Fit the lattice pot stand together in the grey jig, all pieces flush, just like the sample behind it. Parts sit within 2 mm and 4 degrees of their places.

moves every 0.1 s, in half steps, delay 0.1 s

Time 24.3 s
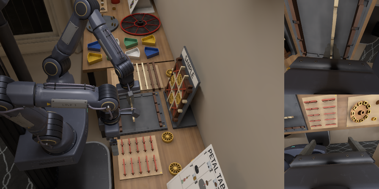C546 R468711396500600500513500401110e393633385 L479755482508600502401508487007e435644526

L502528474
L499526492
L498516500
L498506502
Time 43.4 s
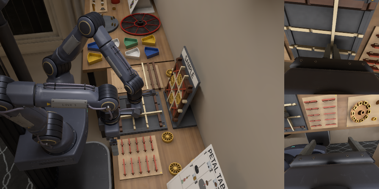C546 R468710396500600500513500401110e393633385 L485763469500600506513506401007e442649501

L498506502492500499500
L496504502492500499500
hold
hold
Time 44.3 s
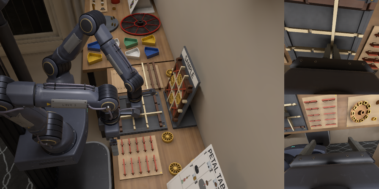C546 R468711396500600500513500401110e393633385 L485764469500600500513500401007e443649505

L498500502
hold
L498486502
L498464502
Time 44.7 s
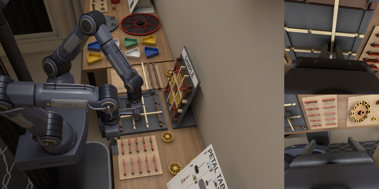C546 R468710396500600500513500401110e393633385 L485764470500600500513500401024e443649505

L501450512500506500500
L503452532500518500500
L506466550500528500500
L507484562502534500500
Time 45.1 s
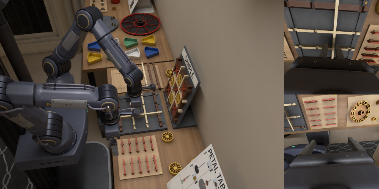C546 R468711396500600500513500401110e393633385 L486755474501600500504500400024e438645513

L508498566502536500500
L507502564500536500500
L508502566500536500500
L508502566500536500500
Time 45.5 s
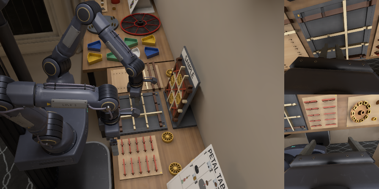C546 R468711396500600500513500401110e393633385 L487754486501600500481500402024e438645520

L509502563500536500500
L510502565500536500500
L507502564500536500500
L507502564502536500500
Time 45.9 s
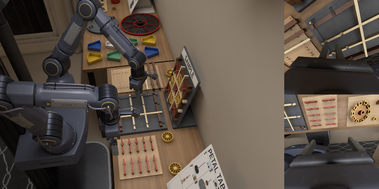C546 R468710396500600500513500401110e393633385 L489755500500600500455500411024e437646530

L508502566502536500500
L510502565500536500500
L507502564500536500500
L507502564500536500500
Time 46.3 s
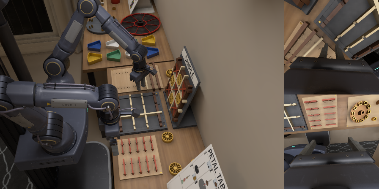C546 R468710396500600500513500401110e393633385 L491755514500600500433500426024e435647539

L507500564500536500500
L510502565500536500500
L507502564500538500500
L507502564502536500500e493516539
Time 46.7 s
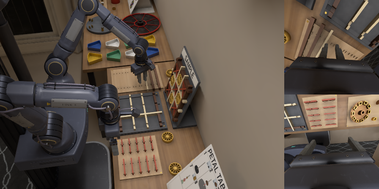C546 R468710396500600500513500401110e393633385 L493756528500600500415500447024e434650547

L509502563502536500500
L508502566500536500500
L507502558500534500500
L506500546500526498500
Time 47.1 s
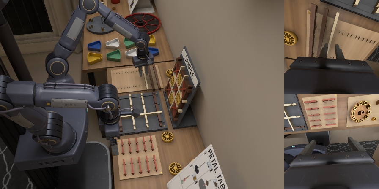C546 R468710396500600500513500401110e393633385 L495757542500600500404500472024e432653555

L503500530500518500500
L499498512
L500498502
hold
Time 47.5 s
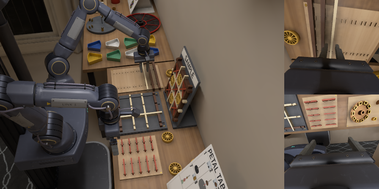C546 R468710396500600500513500401110e393633385 L496757549500600500401500486024e431655558

hold
hold
hold
L498500498
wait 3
L498510498
L498522498500502498500
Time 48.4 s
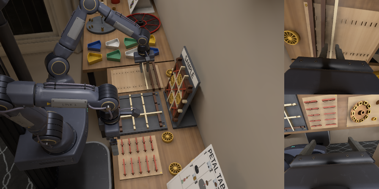C546 R468710396500600500513500401110e393633385 L496757549500600500401500486024e431655558

L498528500
L496524500
L496518498
L498510500
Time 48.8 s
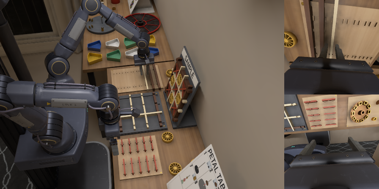C546 R468710396500600500513500401110e393633385 L496762549500600500401500487024e433657558

hold
hold
L498498498500500500476
hold
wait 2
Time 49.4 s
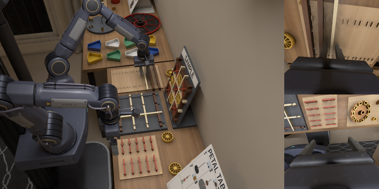C546 R468710396500600500513500401110e393633385 L496764548500600500401500487024e434658558

hold
hold
L500496500
L500478500
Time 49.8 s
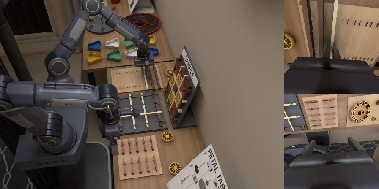C546 R468710396500600500513500401110e393633385 L496764548500600500401500487007e434658558

L498458496500498500500
L494452480502486500500
L491458465502474500500
L488476455502468498500
